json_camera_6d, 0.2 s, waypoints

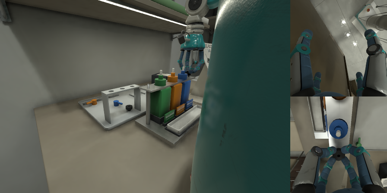R 177 -106 471, 0 94 34, 1 -34 94, 20, tips 0 -16 123, 16 0 123, 0 18 123, -17 0 123. L -445 50 -293, 0 94 35, 51 -30 81, 126, tips 0 73 123, 73 0 123, 0 -73 123, -73 0 123. Base. Head -60 20. Camera 222, 0 -94 -35
{"right": {"position": [0.177, -0.106, 0.471], "rotation": [-1.000, -0.005, 0.012, 0.013, -0.344, 0.939], "gripper": 0.020, "thumb": [0.000, -0.016, 0.123], "index": [0.016, 0.000, 0.123], "middle": [0.000, 0.018, 0.123], "ring": [-0.017, 0.000, 0.123]}, "left": {"position": [-0.445, 0.050, -0.293], "rotation": [-0.861, -0.176, 0.476, 0.508, -0.302, 0.807], "gripper": 0.126, "thumb": [0.000, 0.073, 0.123], "index": [0.073, 0.000, 0.123], "middle": [0.000, -0.073, 0.123], "ring": [-0.073, 0.000, 0.123]}, "base": [0.000, 0.000, 0.000], "head": [-1.039, 0.357]}

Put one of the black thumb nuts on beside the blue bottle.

{"right": {"position": [0.177, -0.102, 0.472], "rotation": [-1.000, -0.005, 0.011, 0.012, -0.344, 0.939], "gripper": 0.006, "thumb": [0.000, 0.002, 0.112], "index": [-0.005, 0.002, 0.111], "middle": [0.000, -0.007, 0.109], "ring": [0.007, 0.001, 0.109]}, "left": {"position": [-0.445, 0.050, -0.293], "rotation": [-0.861, -0.176, 0.477, 0.508, -0.302, 0.807], "gripper": 0.126, "thumb": [0.000, 0.073, 0.123], "index": [0.073, 0.000, 0.123], "middle": [0.000, -0.073, 0.123], "ring": [-0.073, 0.000, 0.123]}, "base": [0.000, 0.000, 0.000], "head": [-1.039, 0.357]}
